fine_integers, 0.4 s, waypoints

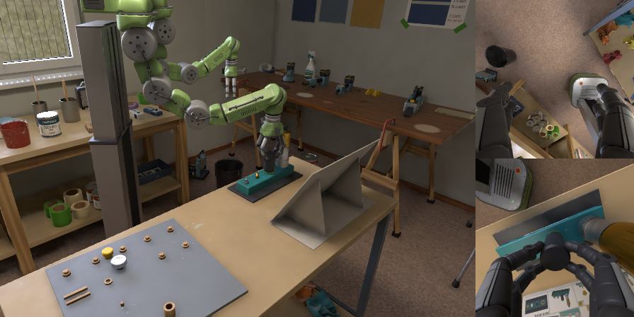R 569 -147 135, 0 0 -100, 93 36 0, 30, tips 19 -23 146, 18 23 145, -18 23 145, -18 -21 145. L 416 458 232, 0 0 -100, 0 -100 0, 126, tips 18 74 147, 18 -74 147, -18 -74 147, -18 74 147. Base. Camera 360 -1446 751, 5 90 -44, 100 -4 2
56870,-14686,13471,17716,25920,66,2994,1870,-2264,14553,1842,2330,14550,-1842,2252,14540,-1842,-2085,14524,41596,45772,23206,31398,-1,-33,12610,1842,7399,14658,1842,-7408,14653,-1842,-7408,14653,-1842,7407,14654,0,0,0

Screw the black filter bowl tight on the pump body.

56791,-14804,13602,19557,24552,42,1517,1823,-1544,14304,1842,1112,14159,-1842,1141,14233,-1842,-1192,14148,41571,45762,23220,31412,-2,-25,12610,1842,7401,14657,1842,-7409,14653,-1842,-7409,14653,-1842,7408,14653,-11,1,2
